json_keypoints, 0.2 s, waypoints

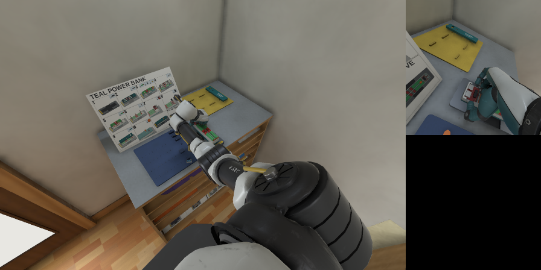R 549 -524 857, 26 0 -97, -11 -99 -3, 30, tips 16 16 107, 16 77 107, 7 44 71, -10 40 62, -22 39 56. Base. Head -46 48. Camera 50 -61 1523, 46 -48 -75, -71 -70 0
{"arm": {"points": [518.4, -524.5, 973.3, 551.8, -499.8, 858.0, 546.5, -549.0, 856.6], "thumb": [15.9, 16.3, 107.0], "index": [16.1, 77.4, 107.4], "middle": [6.5, 44.2, 70.9], "ring": [-9.9, 39.5, 62.4], "little": [-21.5, 39.0, 56.3]}, "base": [0.0, 0.0, 0.000], "head": [-0.795, 0.837]}

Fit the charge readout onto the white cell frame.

{"arm": {"points": [510.6, -513.0, 997.2, 543.7, -490.0, 881.6, 537.2, -538.6, 880.5], "thumb": [15.9, 16.4, 107.0], "index": [15.5, 77.6, 107.5], "middle": [6.5, 43.2, 73.9], "ring": [-10.0, 40.2, 64.9], "little": [-21.1, 39.4, 58.7]}, "base": [0.1, 0.0, 0.000]}
